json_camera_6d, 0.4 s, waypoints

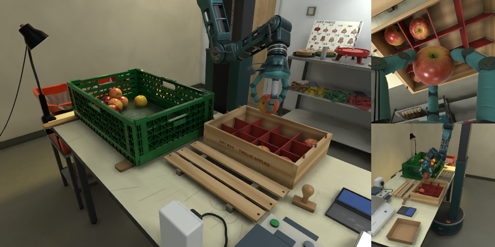R 287 -75 821, -1 88 48, 16 -47 87, 64, tips 0 -39 152, 35 20 152, -35 20 152. Base. Camera 532, 0 -89 -45
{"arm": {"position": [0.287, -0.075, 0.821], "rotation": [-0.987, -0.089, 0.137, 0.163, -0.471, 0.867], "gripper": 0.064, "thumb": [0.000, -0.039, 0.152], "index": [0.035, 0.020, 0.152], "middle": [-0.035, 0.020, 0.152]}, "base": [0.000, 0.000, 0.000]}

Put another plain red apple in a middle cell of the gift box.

{"arm": {"position": [0.340, -0.035, 0.847], "rotation": [-0.999, -0.014, 0.043, 0.045, -0.453, 0.890], "gripper": 0.049, "thumb": [0.000, -0.024, 0.148], "index": [0.015, 0.010, 0.146], "middle": [-0.015, 0.010, 0.146]}, "base": [0.000, 0.000, 0.000]}
